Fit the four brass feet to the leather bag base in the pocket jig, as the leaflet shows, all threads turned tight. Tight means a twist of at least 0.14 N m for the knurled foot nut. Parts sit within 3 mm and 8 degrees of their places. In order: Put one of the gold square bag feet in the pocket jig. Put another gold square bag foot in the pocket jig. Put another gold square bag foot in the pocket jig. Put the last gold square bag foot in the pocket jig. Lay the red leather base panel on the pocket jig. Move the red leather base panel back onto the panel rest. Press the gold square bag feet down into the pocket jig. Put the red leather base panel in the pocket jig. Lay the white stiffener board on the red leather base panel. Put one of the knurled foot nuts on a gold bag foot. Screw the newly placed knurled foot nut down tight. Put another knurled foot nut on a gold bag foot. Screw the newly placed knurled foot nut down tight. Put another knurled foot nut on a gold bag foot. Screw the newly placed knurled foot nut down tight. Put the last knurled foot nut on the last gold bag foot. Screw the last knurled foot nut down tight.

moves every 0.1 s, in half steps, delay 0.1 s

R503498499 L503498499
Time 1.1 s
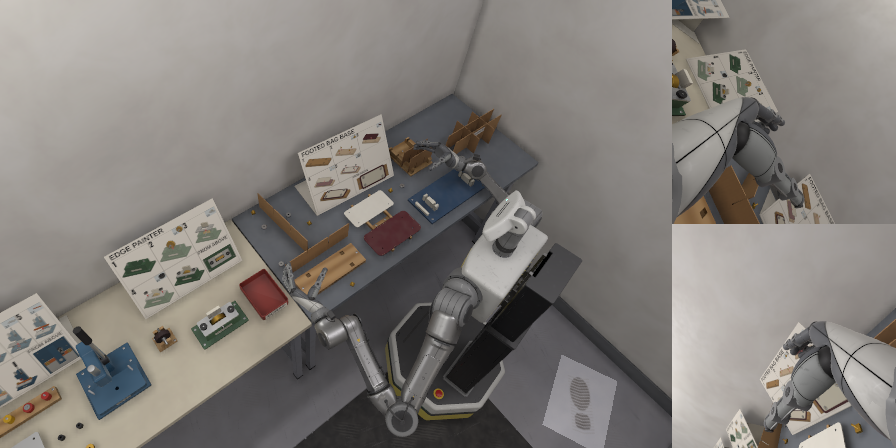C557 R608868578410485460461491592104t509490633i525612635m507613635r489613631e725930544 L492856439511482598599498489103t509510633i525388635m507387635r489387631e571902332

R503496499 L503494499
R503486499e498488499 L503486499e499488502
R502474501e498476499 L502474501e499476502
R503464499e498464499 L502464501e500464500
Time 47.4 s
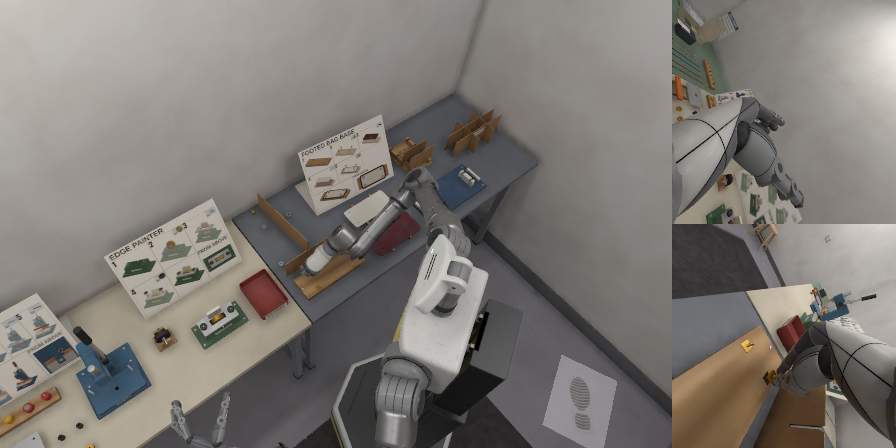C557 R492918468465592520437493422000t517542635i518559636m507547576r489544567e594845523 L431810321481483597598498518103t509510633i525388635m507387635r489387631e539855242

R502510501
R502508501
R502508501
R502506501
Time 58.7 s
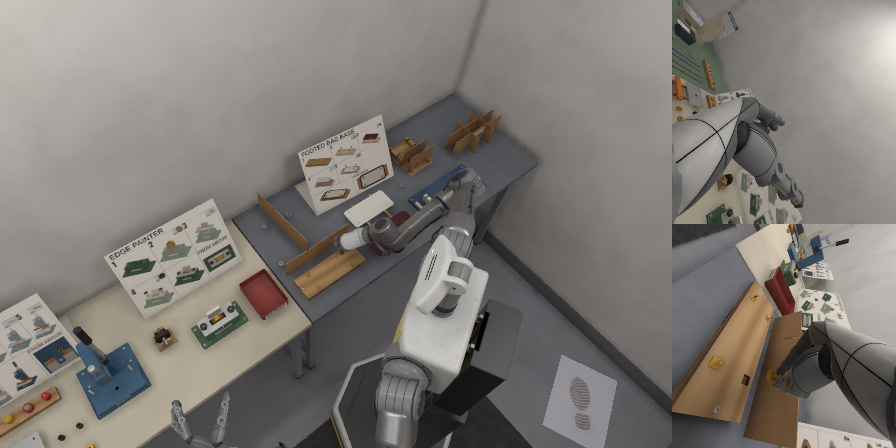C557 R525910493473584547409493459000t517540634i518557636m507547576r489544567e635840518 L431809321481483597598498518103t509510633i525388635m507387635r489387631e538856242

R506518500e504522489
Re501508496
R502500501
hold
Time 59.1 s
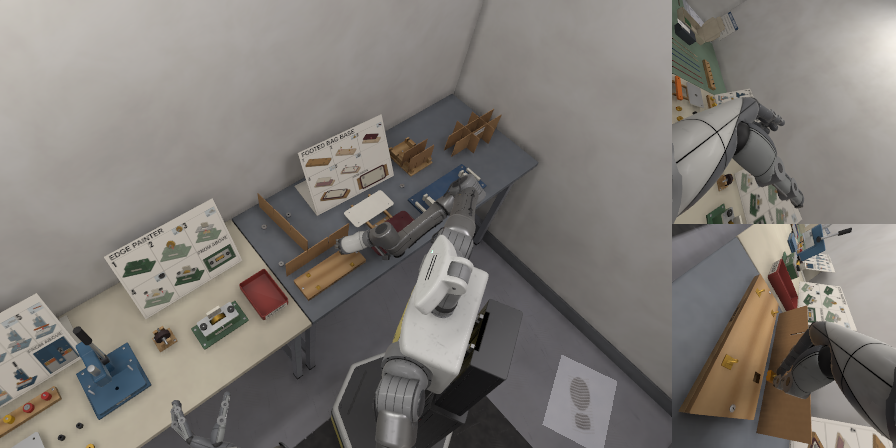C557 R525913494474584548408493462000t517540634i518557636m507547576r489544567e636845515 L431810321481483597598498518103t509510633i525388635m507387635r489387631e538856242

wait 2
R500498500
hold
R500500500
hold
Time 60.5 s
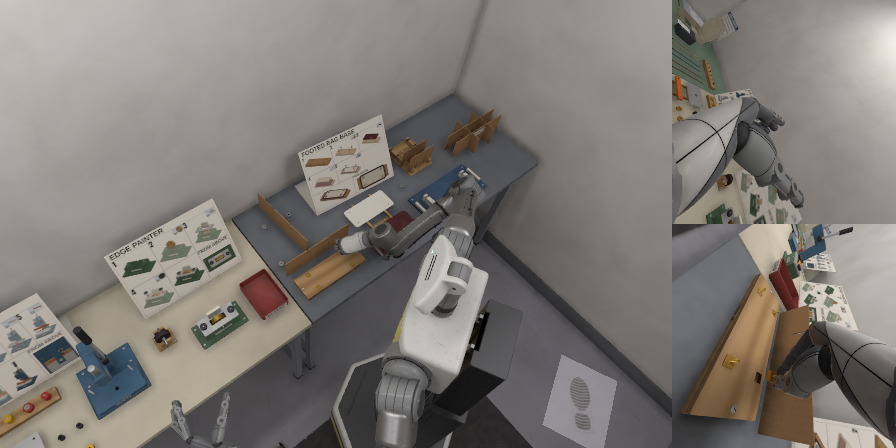C557 R525915494474584548408493462000t517540634i518557636m507547576r489544567e636846515 L431810321481483597598498518103t509510633i525388635m507387635r489387631e538856242

R500520500
R502516501
R502512501
R502510501
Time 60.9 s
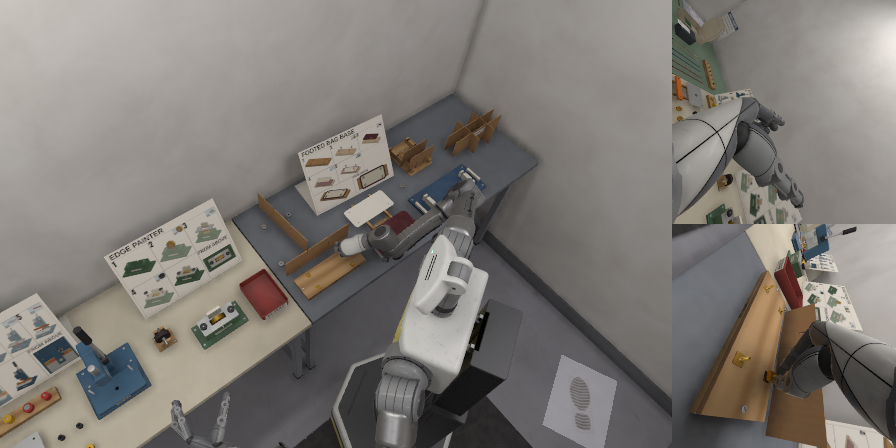C557 R525919494474584548408493462000t517540634i518557636m507547576r489544567e636849514 L431810321481483597598498518103t509510633i525388635m507387635r489387631e538856242

R503510499
R503508499
R503506499
R502504501
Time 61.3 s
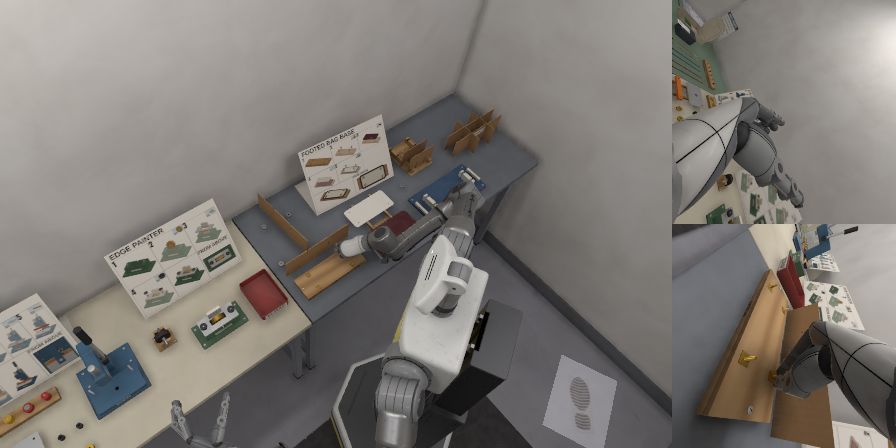C557 R525921494474584548408493462000t517540634i518557636m507547576r489544567e636850513 L431809321481483597598498518103t509510633i525388635m507387635r489387631e538856242

hold
hold
hold
Rt500502500i500498500
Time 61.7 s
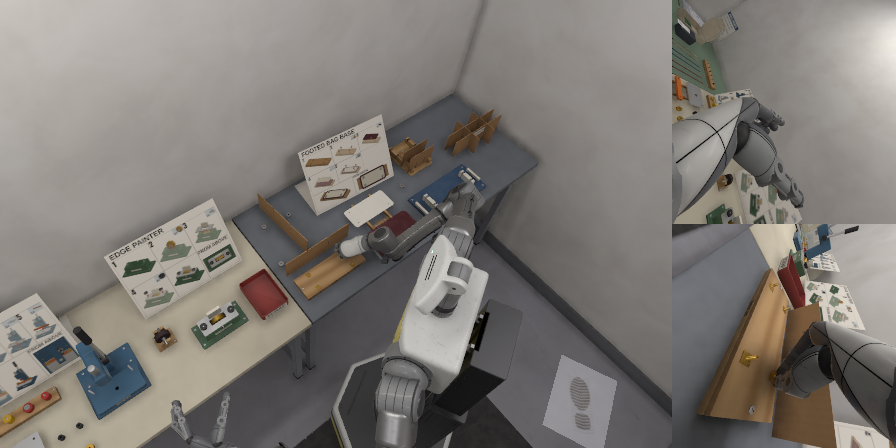C557 R525922494474584548408493462000t517540634i518557636m507547576r489544567e636851512 L431809321481483597598498518103t509510633i525388635m507387635r489387631e538856242

Rt500499500i500499500
Ri500501500
hold
Rt500499500i500502500
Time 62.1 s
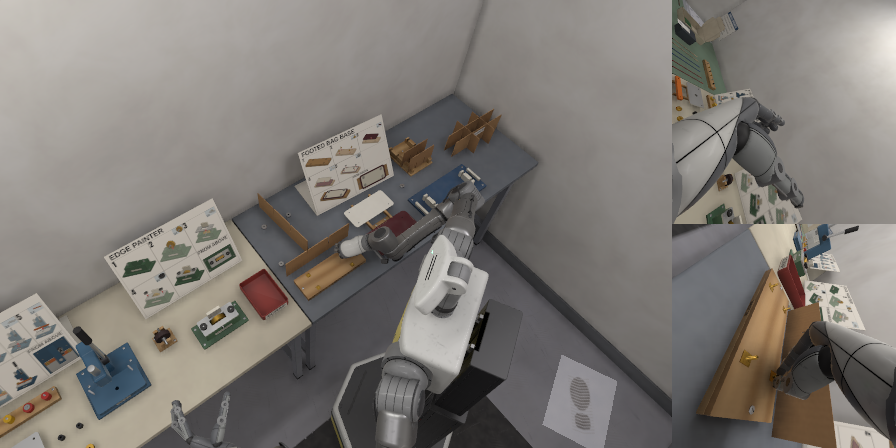C557 R525922494474584548408493462000t517539634i518558636m507547576r489544567e636851512 L431809321481483597598498518103t509510633i525388635m507387635r489387631e538856242

hold
Rt499495500i499505500
Rt499494500i499508500m500500502r500500502
Rm500500503r500500503
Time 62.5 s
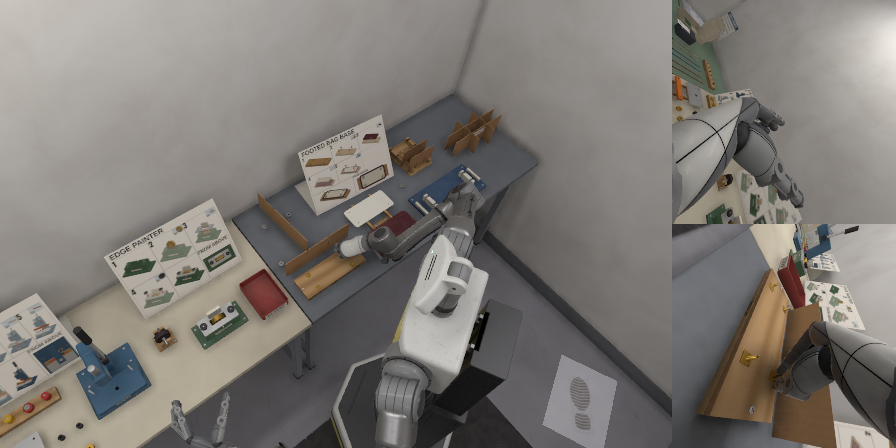C557 R525922494474584548408493462000t516537634i518560636m507547576r489544567e636851512 L431809321481483597598498518103t509510633i525388635m507387635r489387631e538856242

Rt500498500
Rt500501500m500500502r500500502
hold
R502492501
R503480499i500500499
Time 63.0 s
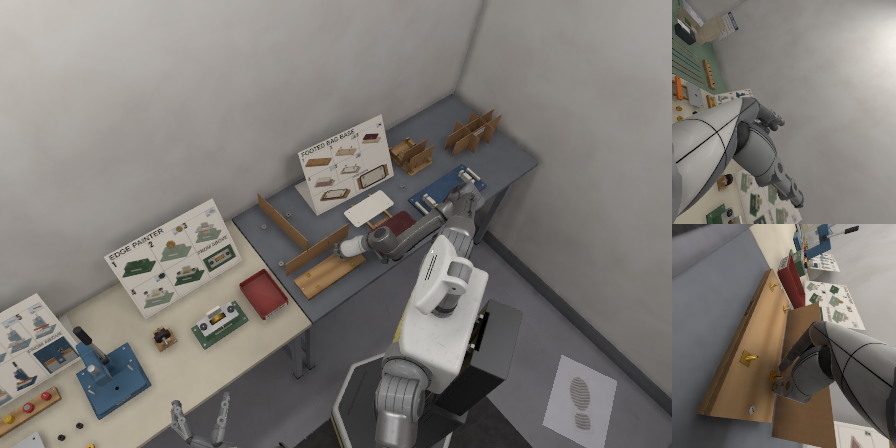C557 R525921494474584548408493462008t516534634i517567636m507548580r489544571e636851512 L431809321481483597598498518103t509510633i525388635m507387635r489387631e538856242

R509470503
R524464511
R536468519
R543474523
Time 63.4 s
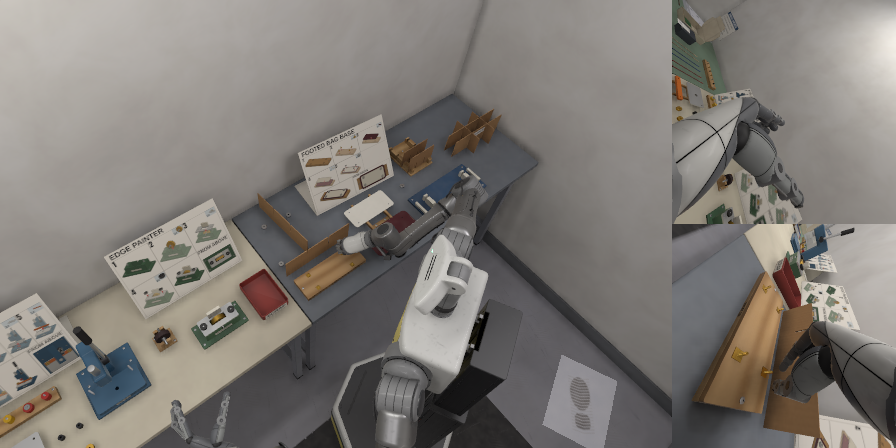C557 R528915495474584548408493462007t516534634i517566635m507548580r489544571e638846514 L431810321481482597598498518103t509510633i525388635m507387635r489387631e538856242

R538484520e528454506
R520492509e511476504
hold
hold
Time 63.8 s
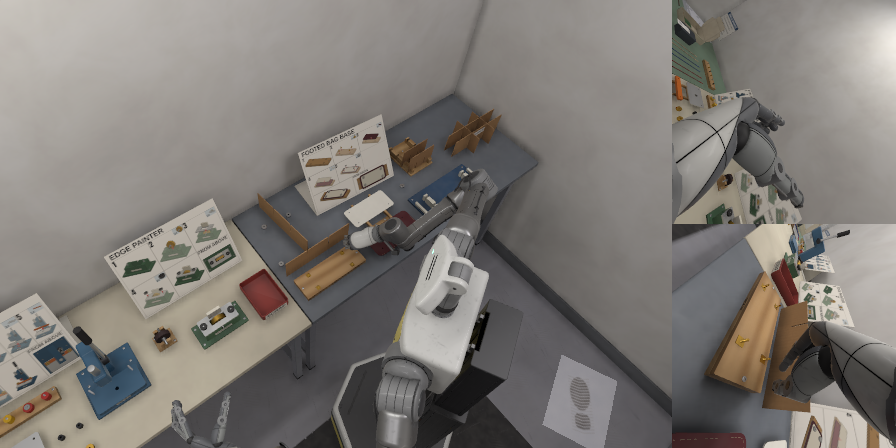C557 R534912498474584547408493461007t516534634i517567635m507548580r489544571e644837515 L432809321481483597598498519103t509510633i525388635m507387635r489387631e538856242

hold
Rt500498501i499505501m500500502
Rt497482503i499525501m499503511r500500506
Rt493457498i501551492m497529535r498510529
Rt492442487i503560482m497570538r496549549
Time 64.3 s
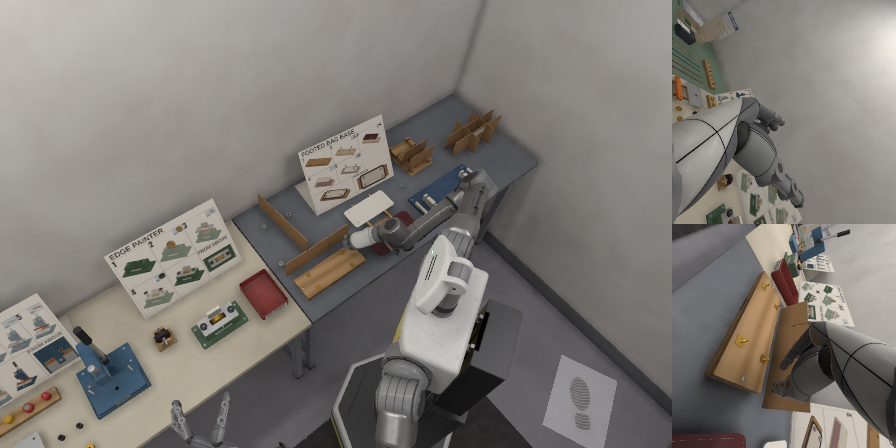C557 R534912498474584548408493462016t515529636i516574636m507548583r489543573e644837515 L431809321481483597598498518103t509510633i525388635m507387635r489387631e538856242

Rt493447479i505546479m500587518r498590532
Rt496467481i507523486m502564497r500580509
Ri506512491r503546491
Rm501509495r502515493
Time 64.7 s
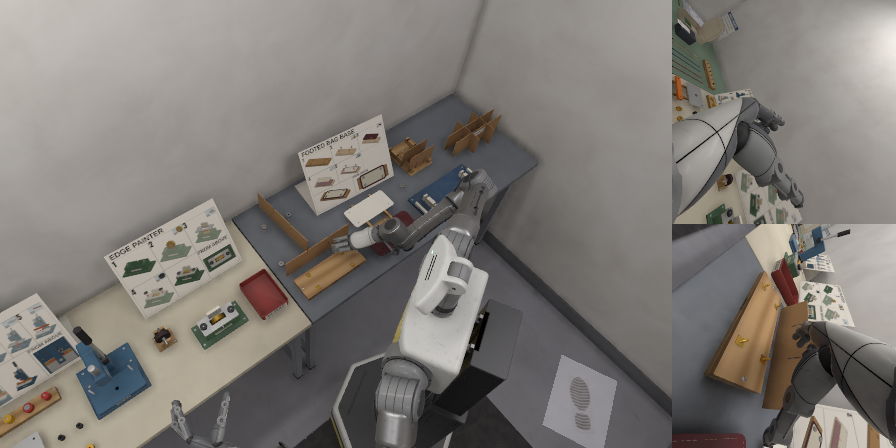C557 R534913498474584548408493462104t507477626i520634618m505625620r486610622e644837515 L431810321481483597598498518103t509510633i525388635m507387635r489387631e538856242

Rt500497496r501510494
Rt500499499r501507495
R504490501t500503502i500496504m500497504r500498503
R509474503498498499500t501507505i500492507m500493507r500491509
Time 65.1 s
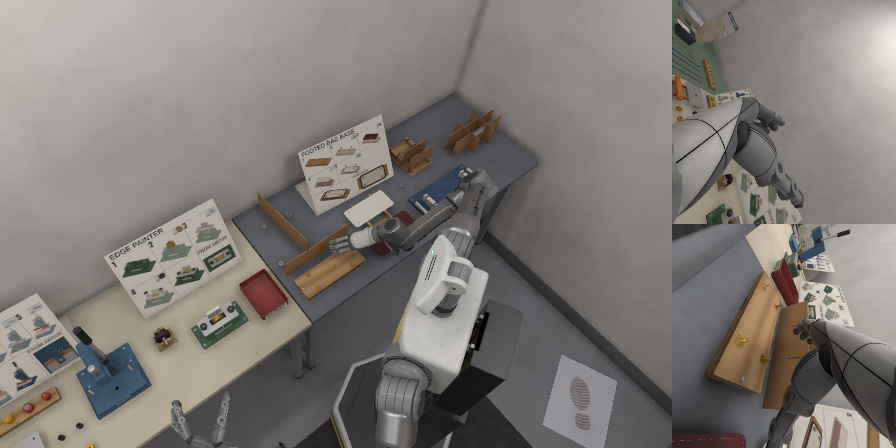C557 R534912498474584548408493462104t506461615i525642612m506642613r488641610e644837515 L431809321481483597598498518103t509510633i525388635m507387635r489387631e538856242

R528476510493500495500t501509509i500489510m500490510r500488511
R557496518484506490500t501512509i500489509m500489509r500489509
R576508525474520489500i500496503m500497502r500495504
R584506527469538487500t500501500i500499500m500498500r500496503
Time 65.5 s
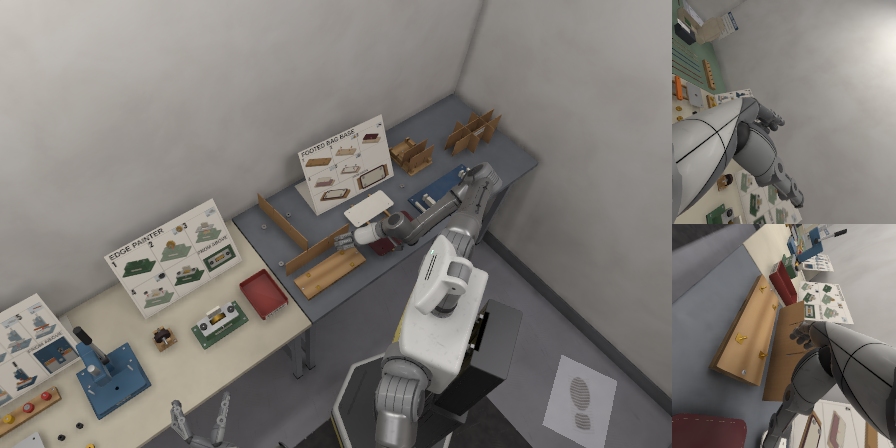C557 R540909500477587543407494463104t506471624i525631622m506632623r489630620e647827516 L431810321481482597598498518103t509510633i525388635m507387635r489387631e538856242

R580504530470552489500t499496498i500500501m500498501r500499501
R569504533473558493500t500500501i500497503m500496504r500498501
R559506538474560495500i500496504m500496504
R552508539475562498500t500503502i500496503
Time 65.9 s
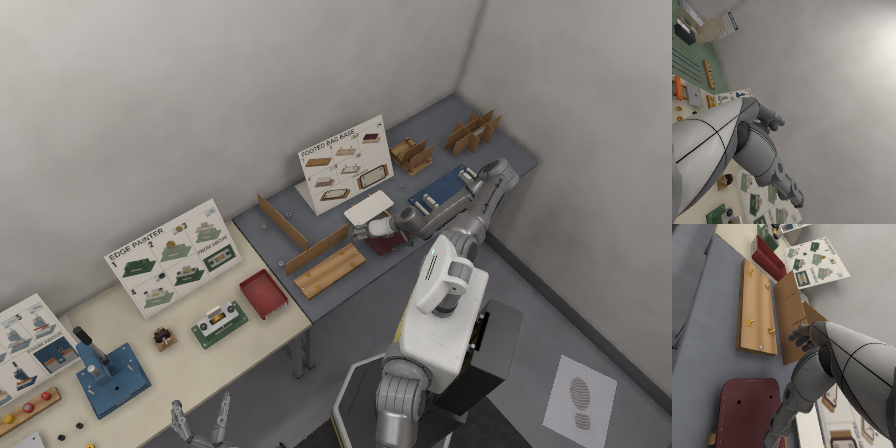C557 R556911504493596528400495492104t507472624i525630623m506629624r489627623e657818512 L432809321481483597598498518103t509510633i525388635m507387635r489387631e538856242

R547508540478562501500t500502500e537506473
R546508539480562503500t500500499e538510471
R542508536483562507500t499500500i500498501m500498501e539520467
R539508535485558507500t500501500i500500499m500499500e536530464
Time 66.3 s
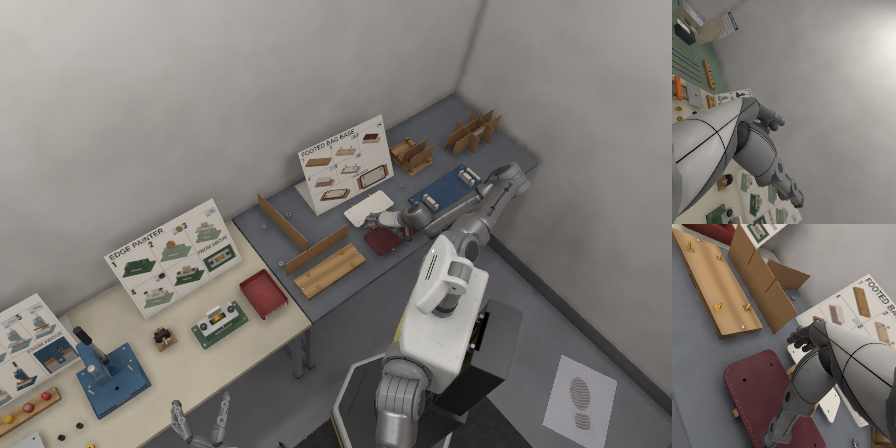C557 R568913512502600508409498542104t507476626i525626627m506626627r489626623e665817506 L431809321481483597598498518103t509510633i525388635m507387635r489387631e538856242

R534508531487550506500i500500499e535528466
R531508526492544506500e528530468
R523514519496532505500i500501500
R516520510497520503500
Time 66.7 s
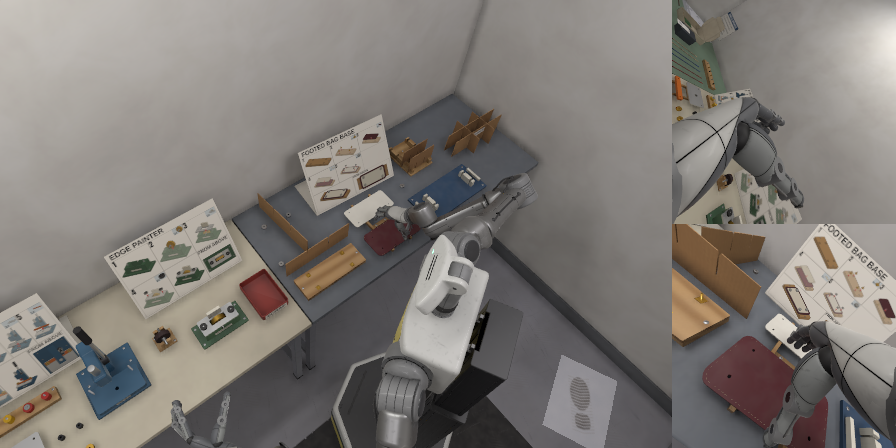C557 R575915518497600498431500573104t507477626i525625626m506625627r489626623e672822499 L432809321481483597598498518103t509510633i525388635m507387635r489387631e538856242

R507518505
R502510501
hold
hold
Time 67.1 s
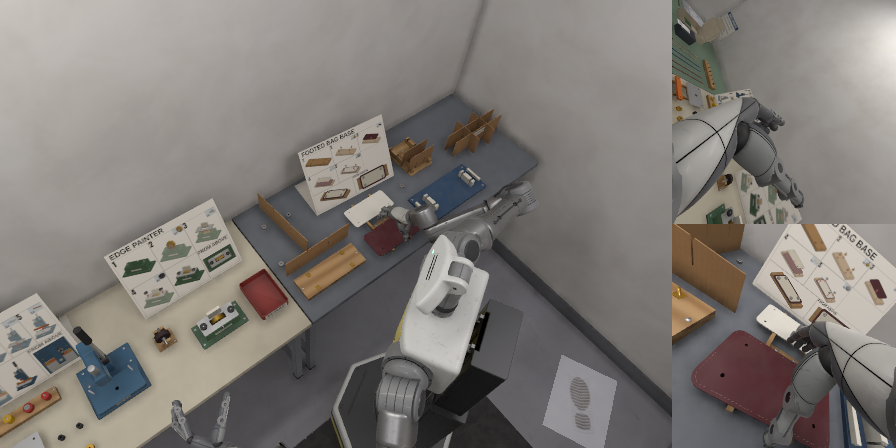C557 R577918520496600497438500578104t507477626i525626627m506625627r489626623e674827496 L432809321481483597598498518103t509510633i525388635m507387635r489387631e538856242

hold
R502498501500502500500
hold
hold
R500516500
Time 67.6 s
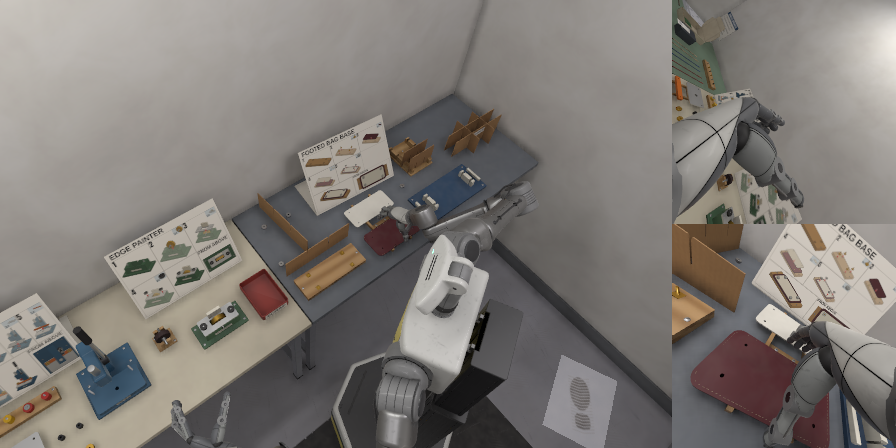C557 R577918520496600497439500579104t507477626i525626627m506625627r489626623e674827496 L431809321481483597598498518103t509510633i525388635m507387635r489387631e538856242

R502534501
R502536501
R502530501
R502522501
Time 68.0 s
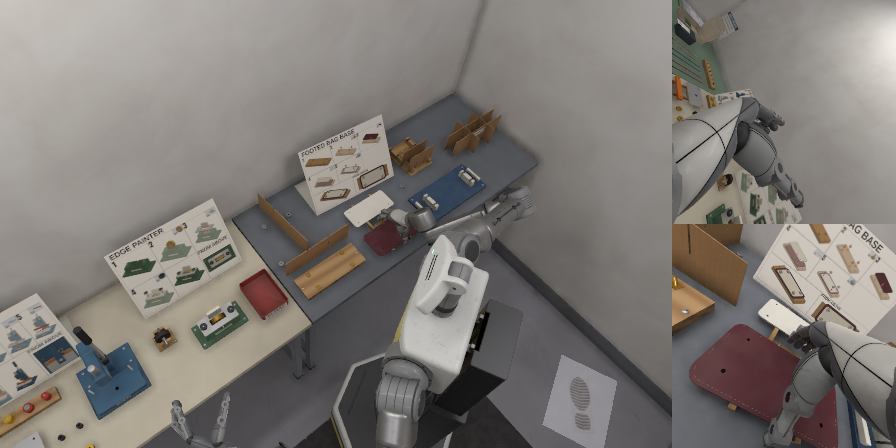C557 R577924520496600497439500579104t507477626i525626627m506625627r489626623e673833494 L431809321481483597598498518103t509510633i525388635m507387635r489387631e538856242

R503514499
R501506498
hold
hold
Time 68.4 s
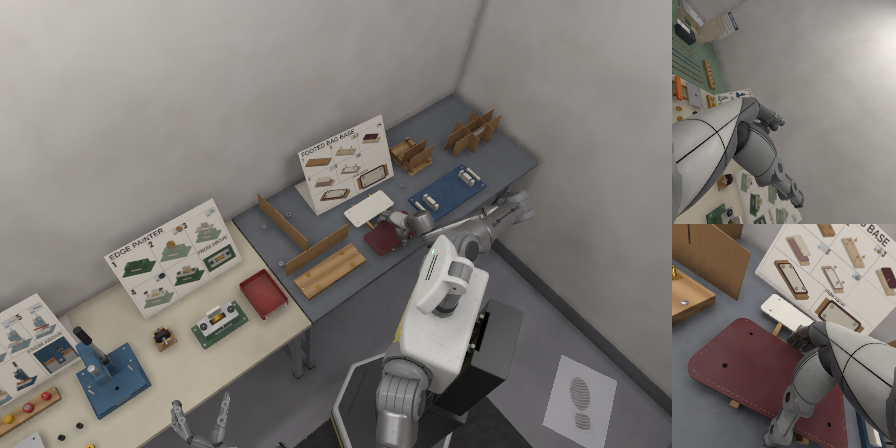C557 R577927520496600497439500579104t507477626i525626627m506625627r489626623e673836493 L431809321481483597598498518103t509510633i525388635m507387635r489387631e538856242

R502500501
Rt500502500i500498501m500499501r500499501
Rt501505502i500495503m500496503r500496503
Rt501505502i500495503r500496503
Rt501505503i500496503m500496503r500495503
Ri500496503m500496503r500495503
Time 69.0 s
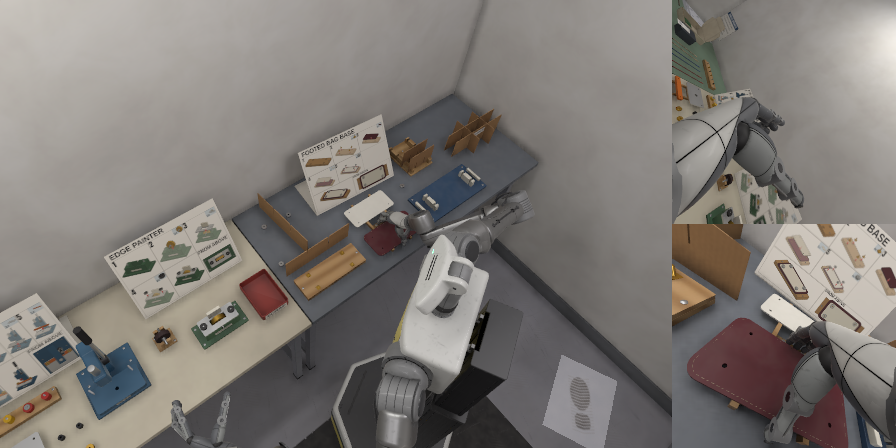C557 R578927520496600497439500579104t508481628i525622629m506622630r489623625e673836493 L431809321481483597598498518103t509510633i525388635m507387635r489387631e538856242

Ri500496503m500496503r500496503
Rt499494497i500494503m500495503r500496503
Ri500498501m500494503r500495503
R501500498500500500500m501493503r500494502
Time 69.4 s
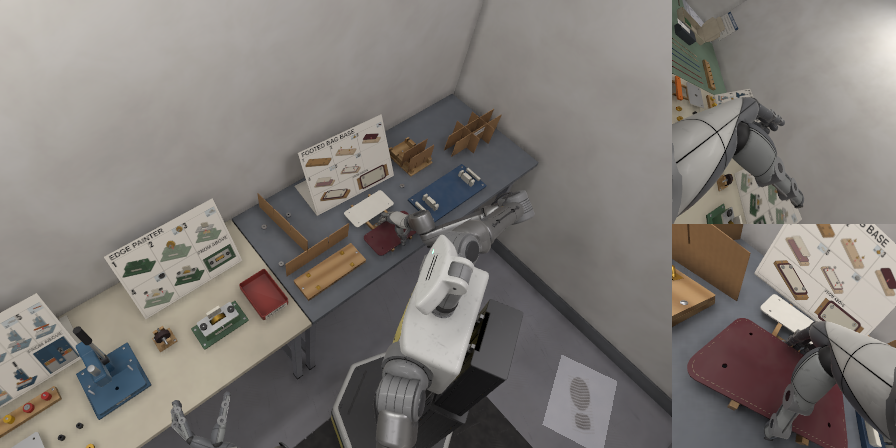C557 R577927520496600497439500579104t508483629i525619632m506620632r489618629e673836493 L432809321481482597598498518103t509510633i525388635m507387635r489387631e538856242

Rm501492502r500494501
R503502499m501492502r500499500
Rm500493501r500502500
hold
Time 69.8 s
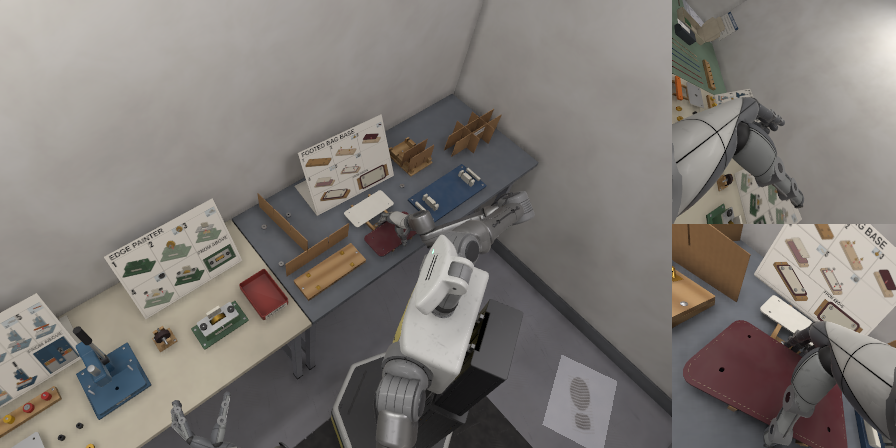C557 R577927520495600498439499579104t507477626i525617633m507616634r489613631e673836492 L431809321481482597598498518103t509510633i525388635m507387635r489387631e538856242

Rm500494501r500501500
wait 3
Rt500503501i500497501m500499500r500499500
Rt500507503i500495502m500498501
Rt500512504i500493502m500496500r500498500
Rt499511504i500494502m500495501
Rt499511503i499490504m499492502
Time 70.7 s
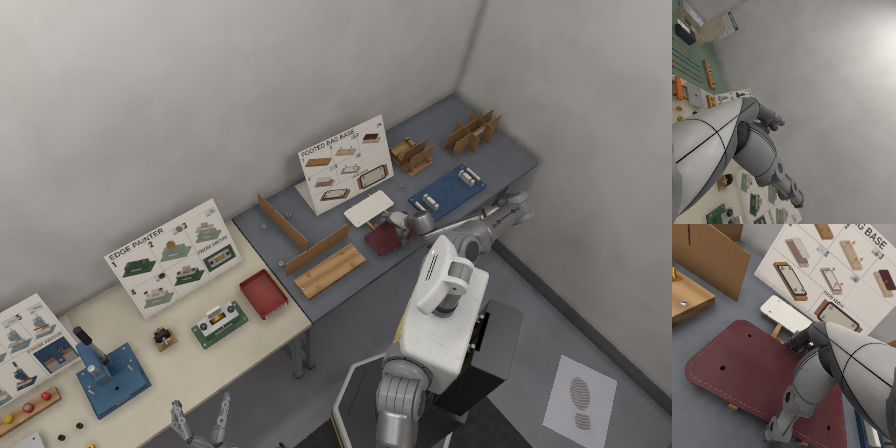C557 R577927520495600498439499579104t508481628i525615633m507615634r489614631e673836492 L432809321481482597598498518103t509510633i525388635m507387635r489387631e538856242

Rt499509502i499489504
Rt499509502i499488504
Rt499509501m500494501
Rt499508501i500489503r500497501
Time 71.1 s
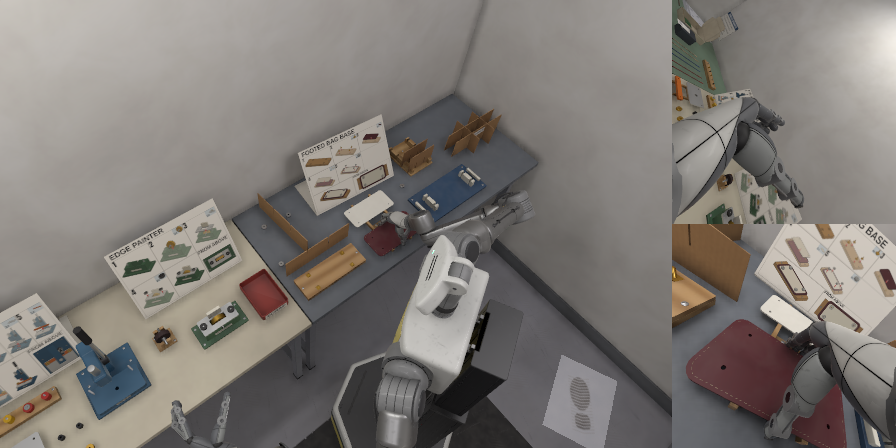C557 R577927520496600497439499579104t508483629i525616634m506614635r489615630e673836493 L432809321481482597598498518103t509510633i525388635m507387635r489387631e538856242

Rt498508501
R502502501t498509501
R503490499t498509502r500497501
R501476498t498509502i499490503e496470518
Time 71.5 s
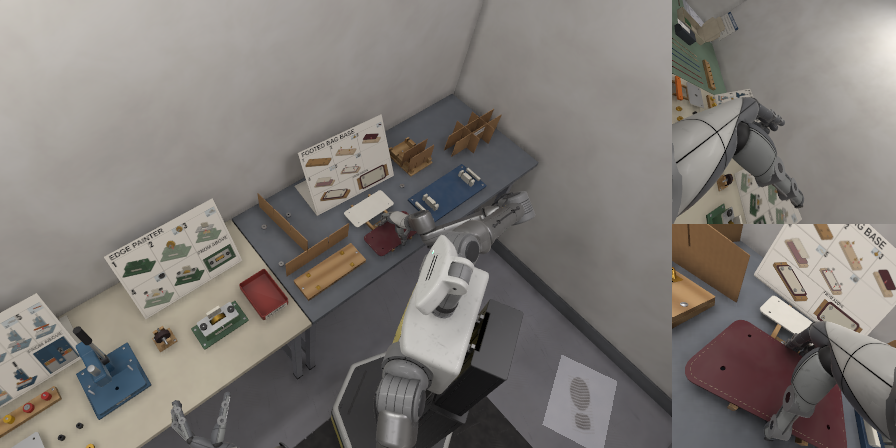C557 R577926520495600498439499579104t508482629i525615634m507613635r489614631e674836492 L432809321481482597598498518103t509510633i525388635m507387635r489387631e538856242

R493462495501498498500t498509502
R481456489501496498500t498510502r500497501
R455464471500494500500t498510502m501495500
R429478456500492500500t498510502
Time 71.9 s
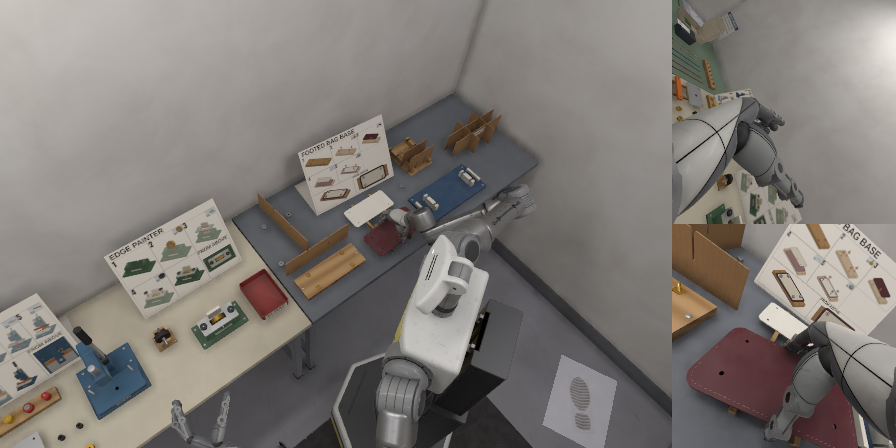C557 R576920519496600498438499578104t508482629i525613635m506613636r489614631e673830496 L432809321481483597598498519103t509510633i525388635m507387635r489387631e538856242

R414490442500492500500t498510502e441556530
R412496437t498510502r500496501e433574521
R411500433t498510502e428590511
R414500430t498510502e422600500
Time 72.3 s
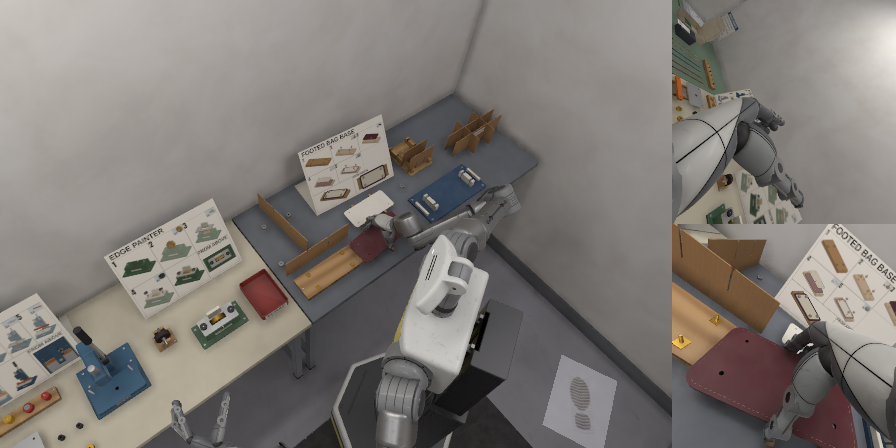C557 R561917510496600498434499575104t508482629i525613635m507613635r489614631e662841502 L431809321481483597598498519103t509510633i525388635m507387635r489387631e538856242

R415498428500502500500t498510501e414604491
R416498426500506500500t498510501r500495501e407604482
R416496426499508502500t498509502e397598474
R418496427499508502500t497509502e393592467
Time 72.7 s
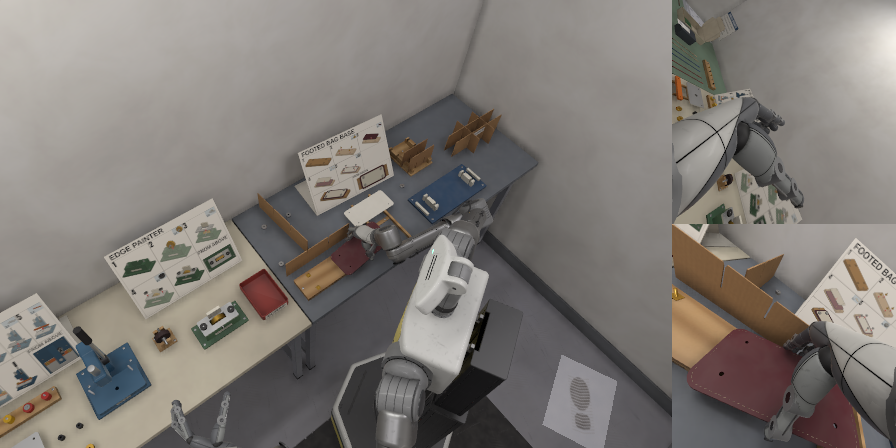C557 R539918494496600498436499577104t508482628i525612635m507613635r489613631e643863500 L431809321481483597598498519103t509510633i525388635m507387635r489387631e538856242

R423494430500508500500t497510502e392580464
R427492436t497510502e394564463
R434490447t497510502e409544470
R446494462t497510502e427528479
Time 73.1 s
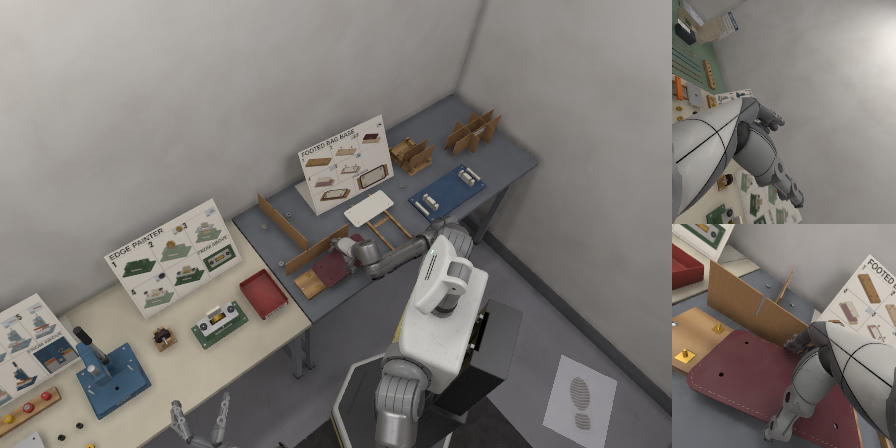C557 R522917480495600499440498580104t508481628i525612635m507613635r489613631e620881494 L431810321481483597598498519103t509510633i525388635m507387635r489387631e538856242

R462502476497496501500t497510502
R479510488t497510502
R493508495t497510502i500494502
R500502500500498500500t497510502
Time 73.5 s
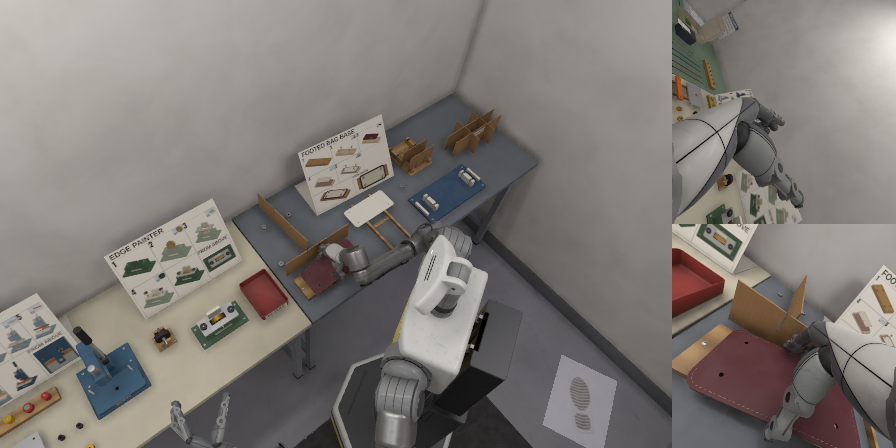C557 R512917474495600498439499579104t508481628i525612635m507613635r489613631e610885491 L431810321481482597598498519103t509510633i525388635m507387635r489387631e539856242

Rt497510502
Rt497509502i499493502
Rt497509502
Rt497509501
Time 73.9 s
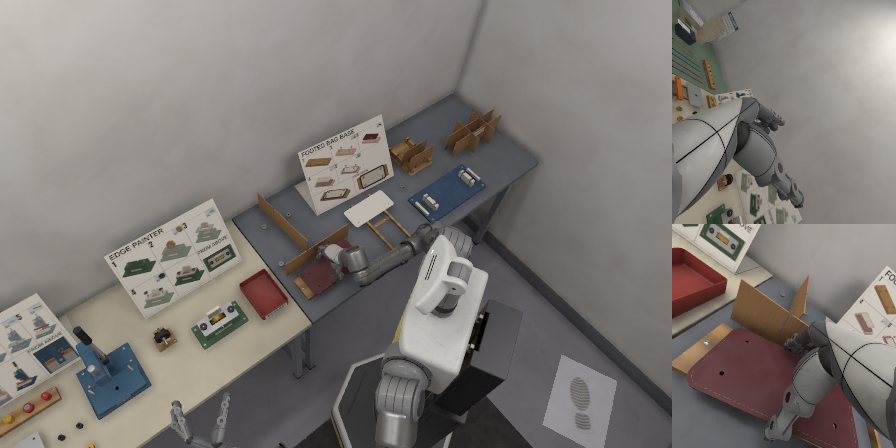C557 R512918474496600498438499579104t508482629i525613635m507613635r489613631e609885491 L431810321481482597598498519103t509510633i525388635m507387635r489387631e539856242

Rt497509501r501494502
Rt497508501m499494501r501496501
Rt497508502r501495501
Rt497508502r500494501
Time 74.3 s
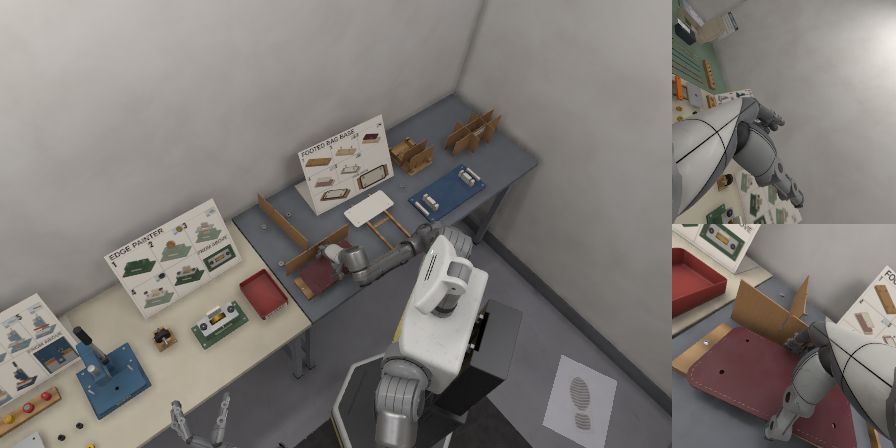C557 R512918474496600498438499579104t508483629i525614634m507614635r489614631e609885491 L431810321481482597598498519103t509510633i525388635m507387635r489387631e539856242

Rt497508502
Rt497508501r500495501
Rt496509501r500494502
Rt496508501r500495501
Rt496508501
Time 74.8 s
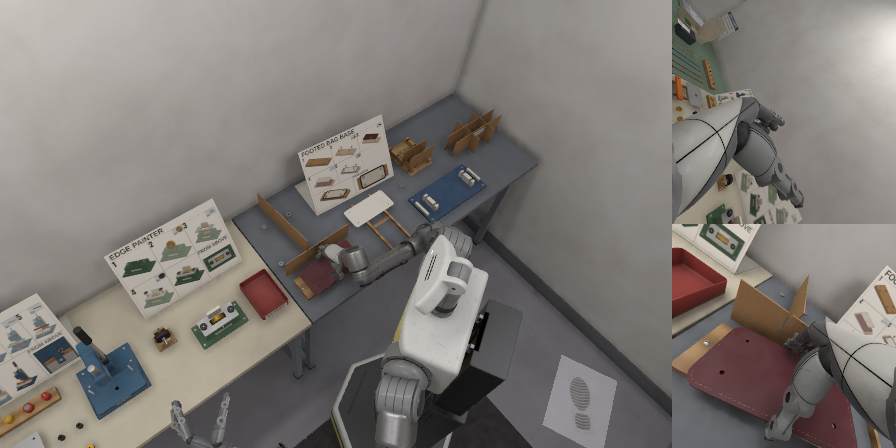C557 R512918474496600498438499579104t508482629i525613634m506614635r489613631e610885491 L431810321481482597598498518103t509510633i525388635m507387635r489387631e539856242

Rt496508501r501494501
Rt496508501m501494500r501495501
Rt496508501
Rt496508501
R501500503502502505500t496508501m500494501
R501504504505502510500t496508501
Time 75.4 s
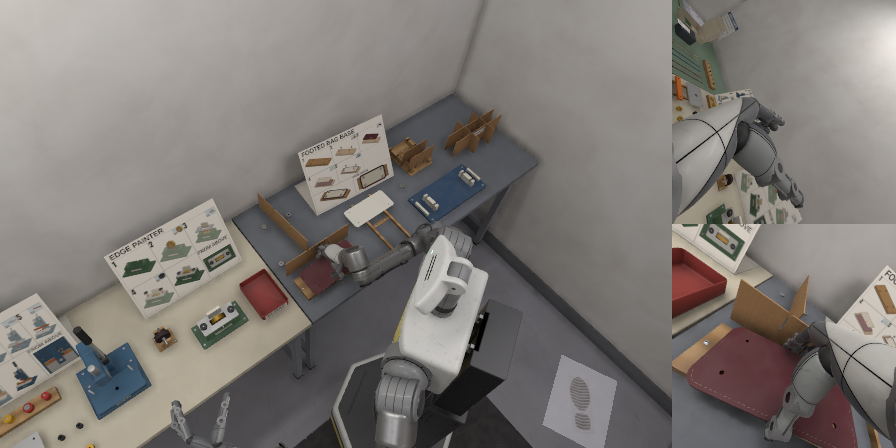C557 R512918474496600498438499579104t508482628i525613635m507613635r489613631e610885491 L431810321481482597598498518103t509510633i525388635m507387635r489387631e539856242

R501508504505500515500t496508501
R501508503505500515500t496508502
R501508503505502510500t495508502
R502510501504502508500t495508502
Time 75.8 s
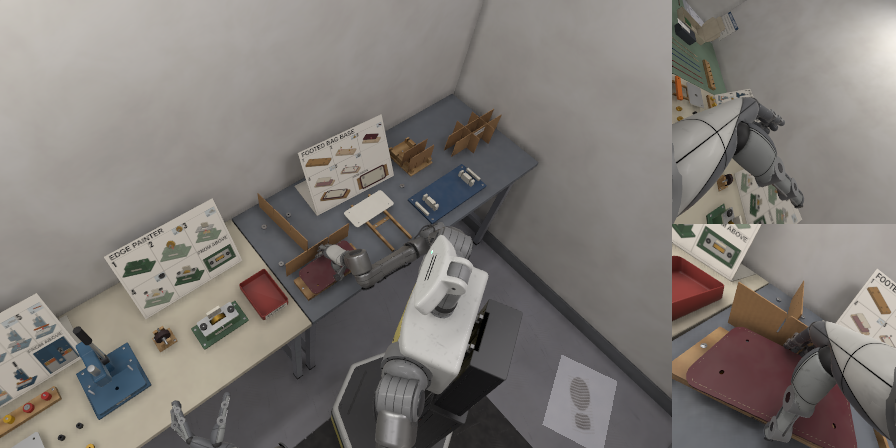C557 R511919475487599502440490579104t508482628i525613635m507613635r489613631e613885489 L431810321481482597598498518103t509510633i525388635m507387635r489387631e539856242

R502510501t496508501
R502510501t495508501i500492502
R502506501t495508501r500494502
Rt495508501
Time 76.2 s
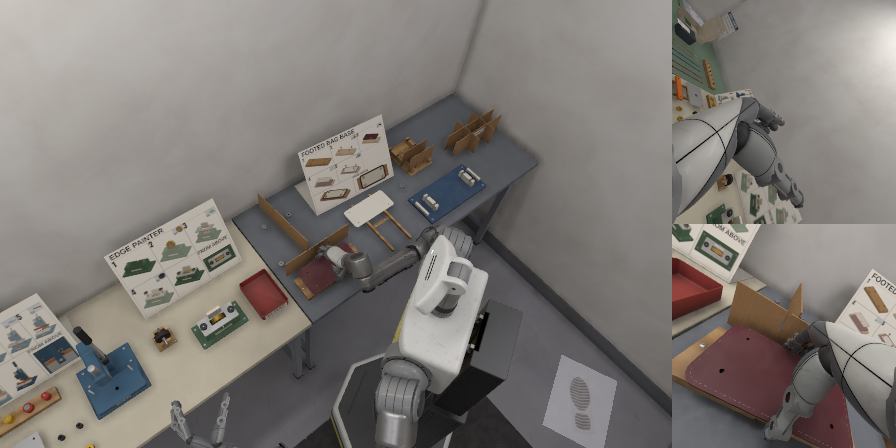C557 R511921475484599504441487579104t508482628i525613634m507613635r489613631e615886488 L431810321481482597598498518103t509510633i525388635m507387635r489387631e539856242

R502500501t495508501
Rt495508501r500495501
Rt495509501
R502502501t495509501
R502508501t495508501
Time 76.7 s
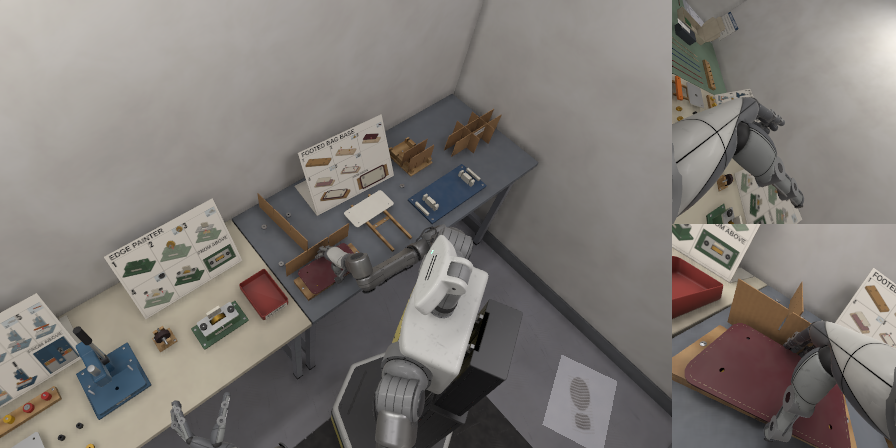C557 R511922475484599504441487579104t508482628i525613634m507613635r489613632e615886488 L431810321481482597598498518103t509510633i525388635m507387635r489387631e539856242

R502512501t495508502
R504516501t495508502e501498503
R504514501t495508502
Rt495508501
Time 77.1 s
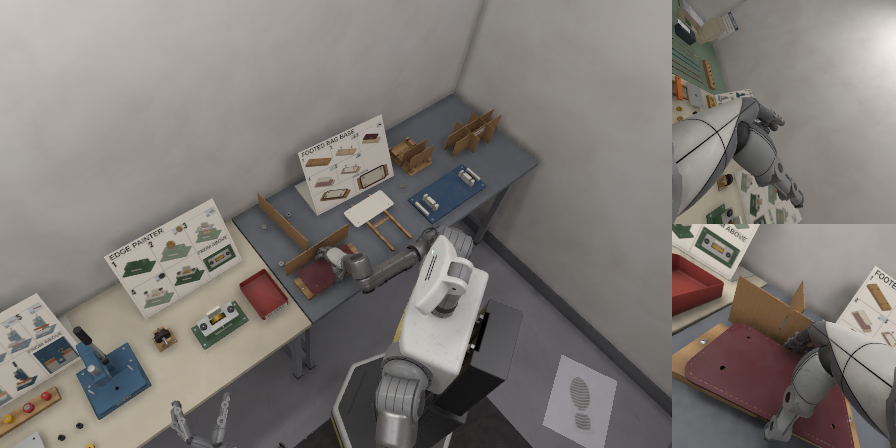C557 R511924475484599504441487579104t508482629i525613634m507613635r489613632e615886488 L431810321481482597598498518103t509510633i525388635m507387635r489387631e539856242

Rt495508501
Rt495508501
Rt495507501
R502498501t495507501
Rt495507502
Rt495507501
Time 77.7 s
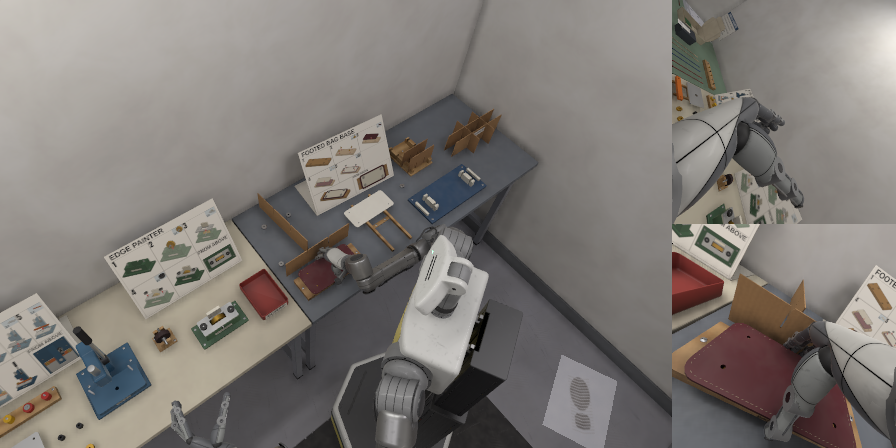C557 R511924475484599504441487579104t508482628i525614634m507613635r489613632e615886488 L431810321481482597598498519103t509510633i525388635m507387635r489387631e538856242

Rt495508501
R502498501t495508501
Rt495508501
Rt495508501
Rt495508501
Rt497505501i500494502m500496500r500496501
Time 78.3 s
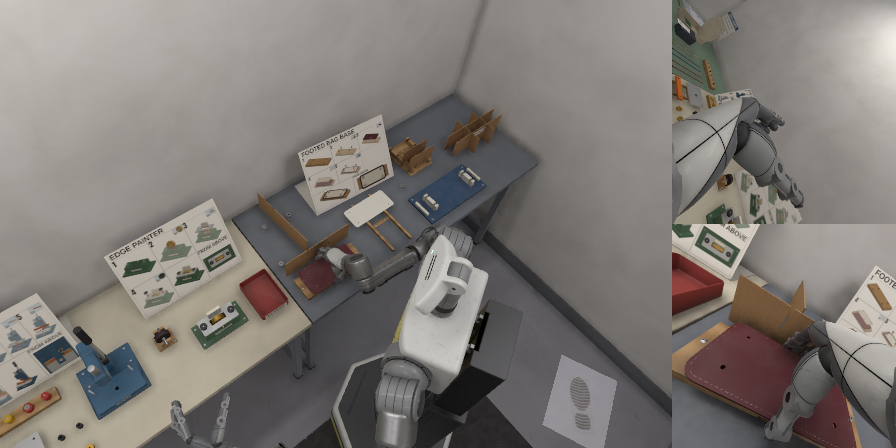C557 R511924475484599504441487579104t508483628i525614634m507613635r489613632e615886488 L431810321481482597598498518103t509510633i525388635m507387635r489387631e539856242

Rt499501500i500498500m500499500r500499500
Rt500499500i500500499m500501500r500501500
Ri500501500
Rt500499500i500501500m500501500r500501499
Ri500501500m500501499r500501499
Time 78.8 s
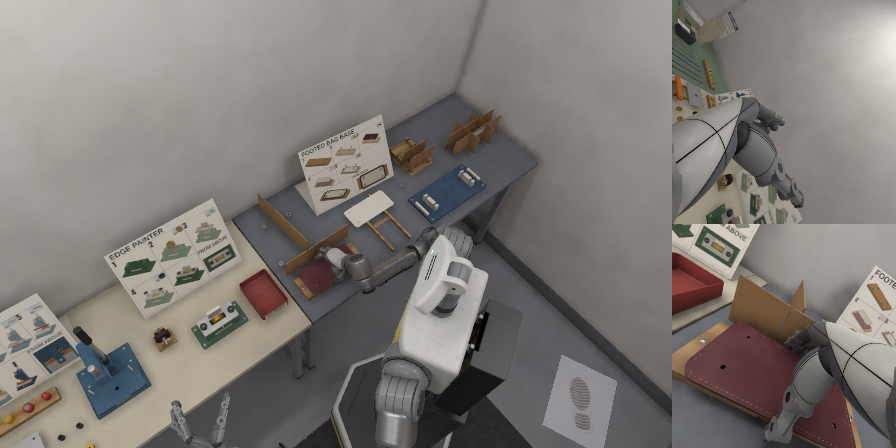C557 R511924475484599504441487579104t508480628i525615633m507615635r489615631e615886488 L431810321481482597598498518103t509510633i525388635m507387635r489387631e539856242

Rt500497499i500505497m500504497r500504498
Rt499494498i500510493m500508495r500508495
Rt499493497i500512490m499509494r500507495
Rt500497499i500507494r500506495
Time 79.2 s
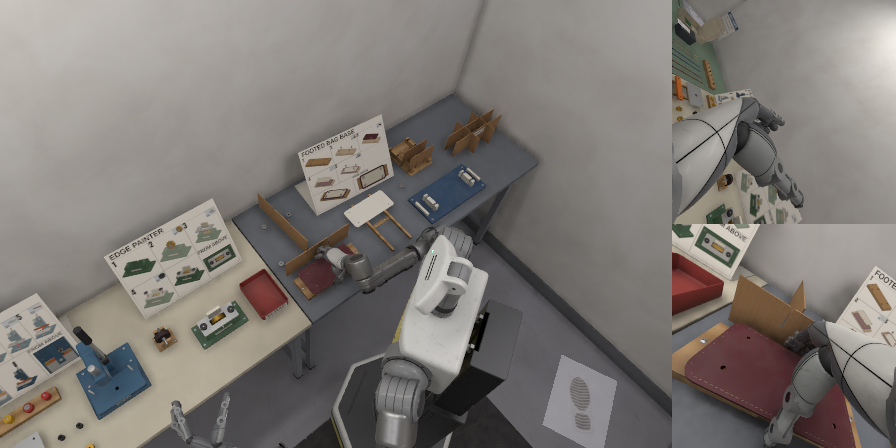C557 R511924475484599504441487579104t507475626i525620631m507621631r489621628e615886488 L431810321481482597598498518103t509510633i525388635m507387635r489387631e539856242

Rt500501500i500503498
Rt500502500
Rt500503500
Rt500502500i500499501
